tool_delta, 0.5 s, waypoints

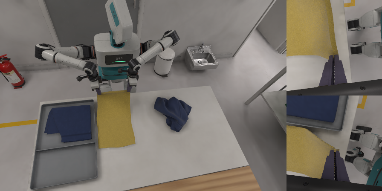R -202 1048 711, 10 99 2, -20 0 98, 3. L 6 1049 752, -10 99 -2, -21 0 98, 3. Base. Camera 1194, 9 83 56, 99 -11 0

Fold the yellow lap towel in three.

R493505433500500500497 L508505433500500500497
